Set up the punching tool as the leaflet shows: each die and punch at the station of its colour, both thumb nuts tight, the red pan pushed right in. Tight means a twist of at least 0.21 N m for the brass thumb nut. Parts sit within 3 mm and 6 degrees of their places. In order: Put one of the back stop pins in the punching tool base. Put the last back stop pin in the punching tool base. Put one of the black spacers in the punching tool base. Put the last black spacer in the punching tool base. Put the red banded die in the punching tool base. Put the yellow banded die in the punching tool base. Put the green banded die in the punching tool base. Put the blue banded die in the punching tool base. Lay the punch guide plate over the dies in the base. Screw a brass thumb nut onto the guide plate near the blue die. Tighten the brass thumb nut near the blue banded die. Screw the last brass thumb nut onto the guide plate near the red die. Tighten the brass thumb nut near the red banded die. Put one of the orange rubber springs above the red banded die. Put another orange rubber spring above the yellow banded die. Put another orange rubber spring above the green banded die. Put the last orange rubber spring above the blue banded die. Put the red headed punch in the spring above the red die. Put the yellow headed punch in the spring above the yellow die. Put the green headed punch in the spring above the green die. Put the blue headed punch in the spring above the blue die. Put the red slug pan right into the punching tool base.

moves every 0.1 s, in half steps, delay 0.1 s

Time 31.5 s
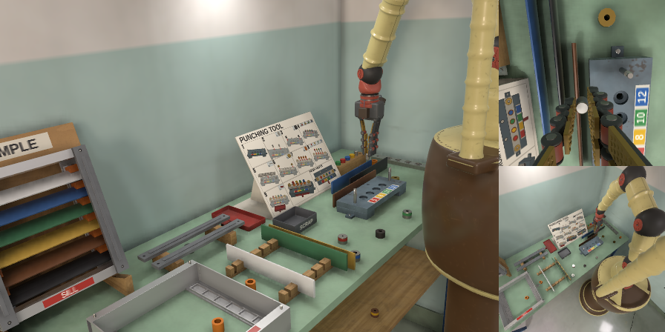C519 R597628645500600501573501432015e619472591

R493538429
R497556459
R500554484
R501538496500498500500
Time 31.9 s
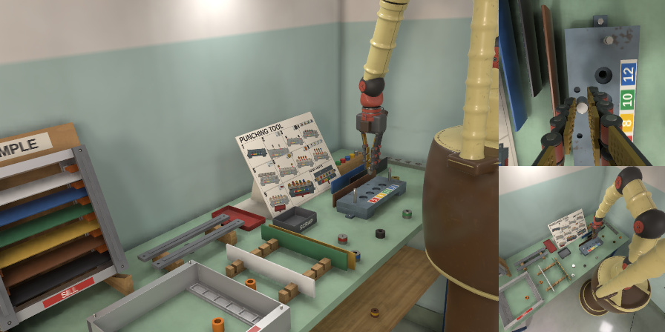C519 R595638632500600499573500432015e615474589

R502522499
R503512497
R503506497
R504504499
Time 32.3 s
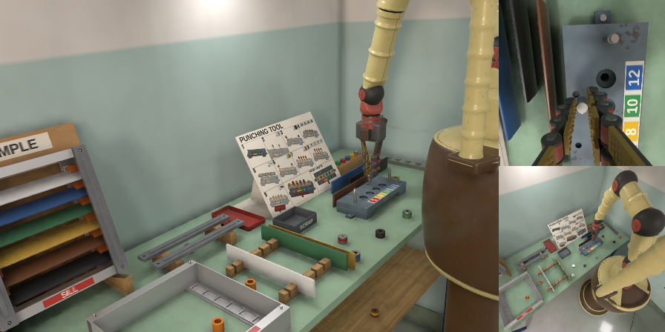C519 R595643632500600500574500433015e613478591

R502502499
R502500499
hold
hold
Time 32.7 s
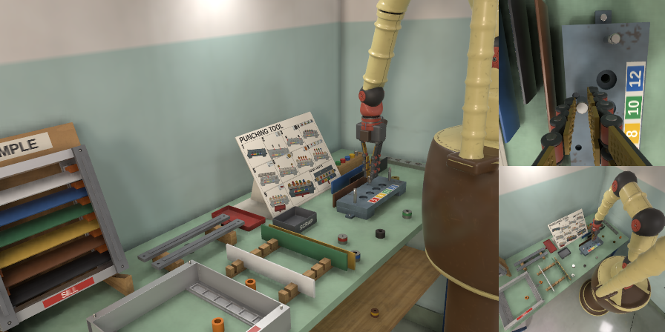C519 R595644632500600500574500433015e613479592

hold
hold
hold
R504498501
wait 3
